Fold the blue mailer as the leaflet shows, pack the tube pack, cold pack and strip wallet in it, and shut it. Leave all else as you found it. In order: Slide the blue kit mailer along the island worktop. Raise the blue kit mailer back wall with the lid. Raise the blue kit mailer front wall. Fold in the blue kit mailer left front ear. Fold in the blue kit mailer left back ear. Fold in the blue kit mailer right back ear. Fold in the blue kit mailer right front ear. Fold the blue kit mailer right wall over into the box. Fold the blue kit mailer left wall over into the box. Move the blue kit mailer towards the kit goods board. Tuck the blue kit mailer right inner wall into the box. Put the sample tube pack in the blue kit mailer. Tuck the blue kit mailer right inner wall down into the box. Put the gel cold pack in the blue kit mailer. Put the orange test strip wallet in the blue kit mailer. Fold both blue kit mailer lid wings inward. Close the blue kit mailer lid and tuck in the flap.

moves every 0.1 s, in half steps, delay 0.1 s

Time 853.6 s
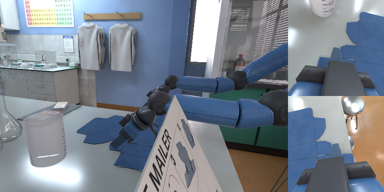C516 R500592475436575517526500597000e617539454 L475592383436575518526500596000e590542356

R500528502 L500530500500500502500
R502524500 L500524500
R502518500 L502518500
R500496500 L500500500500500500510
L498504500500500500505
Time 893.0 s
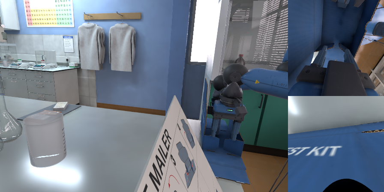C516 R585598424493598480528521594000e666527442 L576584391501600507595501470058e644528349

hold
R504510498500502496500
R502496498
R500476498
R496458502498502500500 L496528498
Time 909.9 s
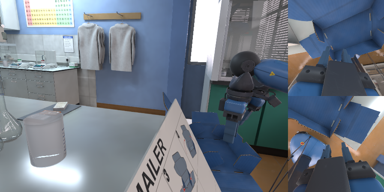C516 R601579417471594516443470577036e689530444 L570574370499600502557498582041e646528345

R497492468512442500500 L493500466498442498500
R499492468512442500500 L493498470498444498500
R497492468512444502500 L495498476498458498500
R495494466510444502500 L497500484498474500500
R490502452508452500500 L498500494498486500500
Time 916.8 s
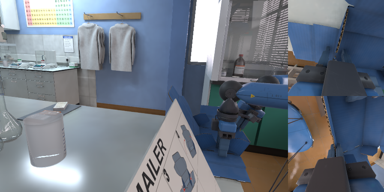C516 R603592419465593510410463525007e696529447 L575598389500600500527500596040e644528350

R500496500 L500518500
R502490500 L500522500
R506478498 L500524500
R516452495
R518430499500502496540
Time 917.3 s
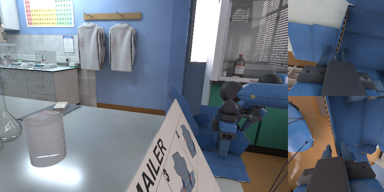C516 R605587418465593510410463524034e698529449 L575599389500600500527500596040e643527350

R489436522493502478540
R454454546485500459540
R428466563480498449540
R420474569478498447540
R420484569480498453532
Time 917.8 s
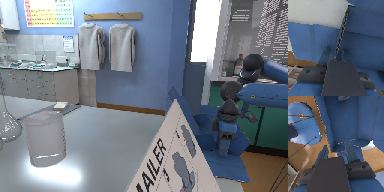C516 R598573428494600498404494527069e674528442 L575599389500600500527500596040e643528350

R426494565487498462500
R444506550493498478500
R465514531
R482512515
hold
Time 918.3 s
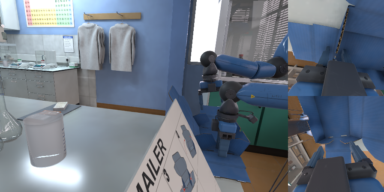C516 R585574441517598488405519525093e654522445 L575599389500600500527500596040e643528350

R494502500
R494502500
hold
hold
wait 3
R492504502
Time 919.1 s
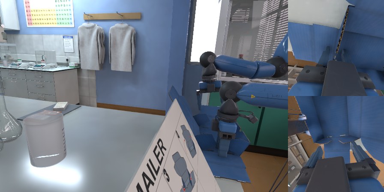C516 R584574441516598489405518525094e654522445 L575599389500600500527500596040e643528350

R490506502
hold
hold
hold
R498510500
R498520498498500498500
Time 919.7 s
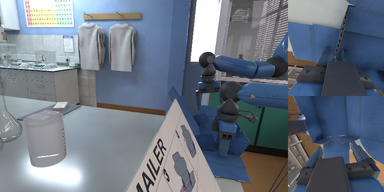C516 R583574441516598489405518525094e653522445 L575599389500600500527500596040e643528350

R498526498
R500526498
R508518498
R516510495
R520512495
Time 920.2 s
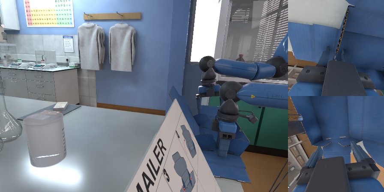C516 R585579441516598488405519525094e654523445 L575599389500600500527500596040e643527350

R520514495
R518518495500500500500
R516520495502500504500
R510524498504502512500
R502526500505502518484
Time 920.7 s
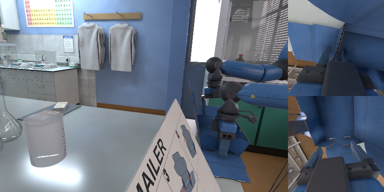C516 R590580439512599489404514525093e662525445 L575599389500600500527500596040e643527350

R496526500502502512500
R492524500500500504472
R490526500
R490530500500500498467
R490530500500500500500
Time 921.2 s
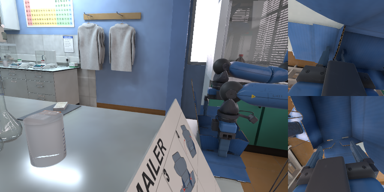C516 R590582439500600492404502526082e668527444 L575599389499600500527500596040e643527350

R490526500500500500500
R492522500500500500500
hold
hold
R494520500 L500520500
